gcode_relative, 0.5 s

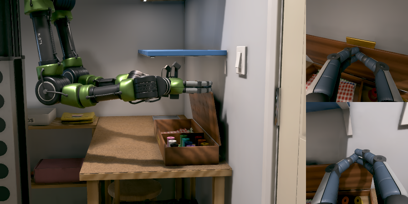R 663 -297 274, 100 -1 -3, -1 -100 -1, 0, tips 0 -5 144, 12 3 147, -12 3 146. L 650 -78 241, 96 23 -14, 24 -97 0, 0, tips 0 5 143, 12 -3 146, -12 -4 146. Base. Camera 353 -1629 410, 9 99 -14, 100 -9 -1

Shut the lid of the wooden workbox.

T1 G91 G1 X-5.3 Y-0.7 Z14.6
T2 G91 G1 X-2.6 Y-1.0 Z-0.1
